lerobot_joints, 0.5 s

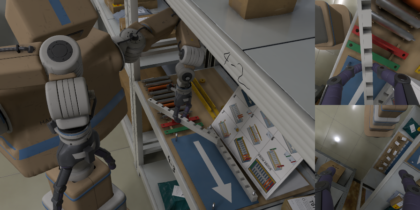R joints 151 8 -123 82 -84 61 58, 368 -179 453, 0 0 -100, 0 100 0, 126, tips 0 -74 146, 0 74 147. L joints 62 99 -88 140 -69 -17 38, 145 448 93, -1 0 -100, 0 100 0, 14, tips 0 15 146, 0 -16 146. Torso joints 546. Base. Camera 783 -410 1046, -52 57 -64, 74 67 0
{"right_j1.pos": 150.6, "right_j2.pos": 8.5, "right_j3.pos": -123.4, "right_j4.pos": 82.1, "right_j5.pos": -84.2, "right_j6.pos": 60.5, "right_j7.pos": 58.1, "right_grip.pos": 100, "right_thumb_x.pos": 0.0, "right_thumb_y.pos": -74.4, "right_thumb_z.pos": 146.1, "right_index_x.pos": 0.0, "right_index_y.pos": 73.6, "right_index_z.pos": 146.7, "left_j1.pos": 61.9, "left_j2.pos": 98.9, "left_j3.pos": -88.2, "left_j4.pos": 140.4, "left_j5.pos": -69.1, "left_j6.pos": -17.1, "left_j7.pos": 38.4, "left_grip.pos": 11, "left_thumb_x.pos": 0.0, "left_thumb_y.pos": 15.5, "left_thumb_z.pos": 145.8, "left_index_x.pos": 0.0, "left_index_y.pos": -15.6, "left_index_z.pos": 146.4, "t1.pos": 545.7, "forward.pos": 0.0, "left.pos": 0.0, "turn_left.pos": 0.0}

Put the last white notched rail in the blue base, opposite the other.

{"right_j1.pos": 150.6, "right_j2.pos": 8.7, "right_j3.pos": -123.0, "right_j4.pos": 82.4, "right_j5.pos": -84.4, "right_j6.pos": 60.3, "right_j7.pos": 58.4, "right_grip.pos": 100, "right_thumb_x.pos": 0.0, "right_thumb_y.pos": -74.4, "right_thumb_z.pos": 146.1, "right_index_x.pos": 0.0, "right_index_y.pos": 73.6, "right_index_z.pos": 146.8, "left_j1.pos": 80.0, "left_j2.pos": 64.5, "left_j3.pos": -95.9, "left_j4.pos": 129.5, "left_j5.pos": -80.6, "left_j6.pos": -13.5, "left_j7.pos": 44.3, "left_grip.pos": 0, "left_thumb_x.pos": 0.0, "left_thumb_y.pos": 2.6, "left_thumb_z.pos": 140.5, "left_index_x.pos": 0.0, "left_index_y.pos": 3.4, "left_index_z.pos": 138.2, "t1.pos": 546.2, "forward.pos": 0.1, "left.pos": 0.0, "turn_left.pos": 0.0}
